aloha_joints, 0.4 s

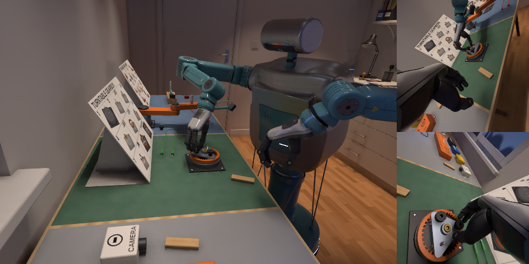R joints 117 30 -101 116 58 -69 77, 552 -49 67, 0 0 -100, 95 30 0, 32, tips 13 22 125, 24 69 125, 7 69 125. L joints 138 71 -112 116 113 -56 -20, 502 250 133, 0 0 -100, -50 87 0, 29, tips 15 -25 124, 24 -69 125, 6 -68 125. Torso joints 131. Base. Camera 996 564 440, -54 -75 -38, -82 57 5
[2.401, 1.244, -1.960, 2.028, 1.970, -0.983, -0.353, 0.30, 0.015, -0.025, 0.124, 0.024, -0.069, 0.125, 0.006, -0.068, 0.125, 2.038, 0.522, -1.757, 2.017, 1.012, -1.207, 1.335, 0.34, 0.013, 0.022, 0.125, 0.024, 0.069, 0.125, 0.007, 0.069, 0.125, 0.131, 0.000, 0.000, 0.000]

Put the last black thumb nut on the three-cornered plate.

[2.401, 1.244, -1.960, 2.028, 1.970, -0.983, -0.353, 0.30, 0.015, -0.025, 0.124, 0.024, -0.068, 0.125, 0.006, -0.068, 0.125, 2.053, 0.525, -1.743, 2.017, 1.036, -1.216, 1.323, 0.30, 0.015, 0.025, 0.125, 0.023, 0.069, 0.125, 0.007, 0.068, 0.125, 0.131, 0.000, 0.000, 0.000]
